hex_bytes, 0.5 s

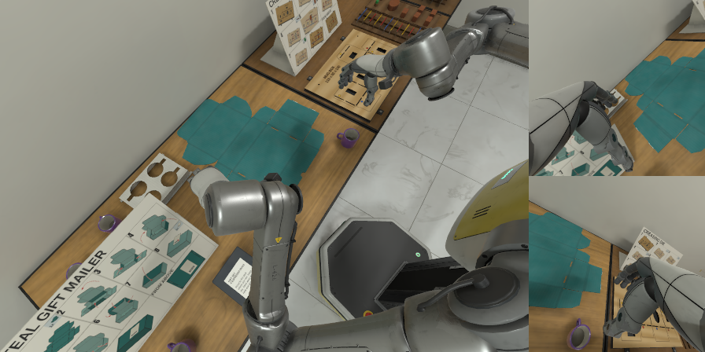R 249 588 532, 0 100 0, -57 0 82, 77, tips 11 4 134, 25 97 135, 6 98 135, -11 98 131. L -121 550 195, 0 100 0, 68 0 -73, 104, tips 9 10 133, 25 -112 135, 7 -113 135, -11 -113 131. Base. Camera 1548, -4 91 41, 100 4 0

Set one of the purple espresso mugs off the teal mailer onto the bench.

7A25FBD1C7FD816A9B4CE7F67D07FF7FF80280280081680080180C8008008047FE800800800000800800800800800800800800800800800800800800800
